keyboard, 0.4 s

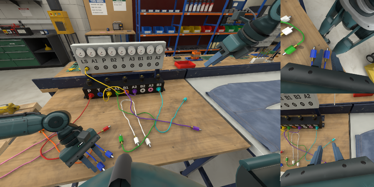R 305 152 394, -20 85 49, 92 -1 39, 32. L -156 420 105, 51 78 -35, -58 1 -82, 26. Base. Camera 453, 0 63 77, 100 0 0

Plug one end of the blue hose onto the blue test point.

L> f15 w1
